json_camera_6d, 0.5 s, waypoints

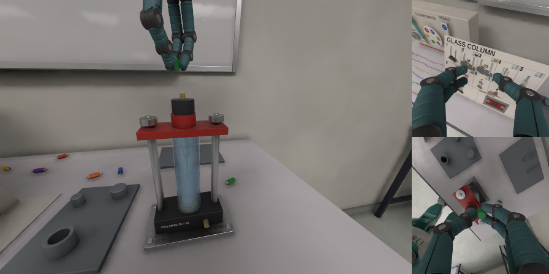R -52 -126 230, 0 93 37, 34 -35 87, 5, tips 0 -12 145, 12 10 146, -12 9 146. L -534 -66 48, -44 25 86, 85 -19 49, 45, tips 0 32 146, 12 -31 147, -12 -31 146. Base. Head -42 21. Camera 1058, 0 -93 -36
{"right": {"position": [-0.052, -0.126, 0.230], "rotation": [-0.939, -0.129, 0.319, 0.344, -0.349, 0.872], "gripper": 0.005, "thumb": [0.000, -0.012, 0.145], "index": [0.012, 0.010, 0.146], "middle": [-0.012, 0.009, 0.146]}, "left": {"position": [-0.534, -0.066, 0.048], "rotation": [-0.283, -0.950, 0.129, 0.850, -0.186, 0.493], "gripper": 0.045, "thumb": [0.000, 0.032, 0.146], "index": [0.012, -0.031, 0.147], "middle": [-0.012, -0.031, 0.146]}, "base": [0.000, 0.000, 0.000], "head": [-0.728, 0.366]}

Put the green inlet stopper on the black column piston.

{"right": {"position": [-0.038, -0.113, 0.198], "rotation": [-0.945, -0.121, 0.305, 0.328, -0.343, 0.880], "gripper": 0.000, "thumb": [0.000, -0.001, 0.140], "index": [0.012, 0.001, 0.143], "middle": [-0.012, 0.002, 0.143]}, "left": {"position": [-0.534, -0.065, 0.048], "rotation": [-0.284, -0.950, 0.129, 0.850, -0.187, 0.493], "gripper": 0.045, "thumb": [0.000, 0.032, 0.145], "index": [0.012, -0.031, 0.147], "middle": [-0.012, -0.031, 0.146]}, "base": [0.000, 0.000, -0.001], "head": [-0.726, 0.366]}
